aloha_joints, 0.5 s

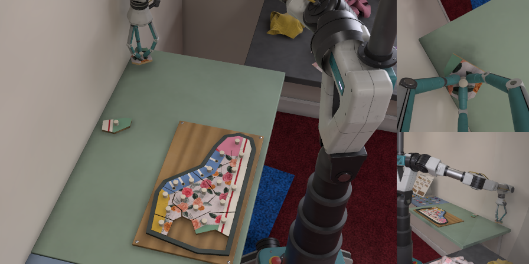R joints 50 70 -54 54 -99 78 56, 497 -635 63, 4 -2 -100, -25 97 -3, 10, tips 0 -11 199, 10 6 199, -9 5 200. Torso joints 412. Base. Camera 462 1004 1420, -7 -68 -73, -100 9 1
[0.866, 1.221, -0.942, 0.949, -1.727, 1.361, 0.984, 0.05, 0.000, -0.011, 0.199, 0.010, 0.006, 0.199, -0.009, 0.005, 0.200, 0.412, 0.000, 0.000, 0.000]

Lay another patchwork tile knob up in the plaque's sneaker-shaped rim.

[0.829, 1.274, -0.963, 1.400, -1.756, 1.403, 1.062, 0.00, 0.000, -0.006, 0.197, 0.004, 0.002, 0.197, -0.002, 0.001, 0.197, 0.412, 0.000, 0.000, 0.000]
